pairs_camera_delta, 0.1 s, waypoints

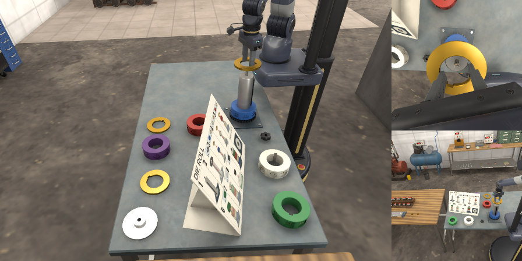R 223 -295 1109, 4 76 65, -37 -60 71, 45. Base. Camera 815, -4 -76 -65

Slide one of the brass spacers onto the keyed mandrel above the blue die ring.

position x=+0 y=+13 z=+12 rotation rx=+0.0 ry=+0.4 rz=+0.0 grip=+21 | base forward=+0 left=+0 turn_left=+0.0
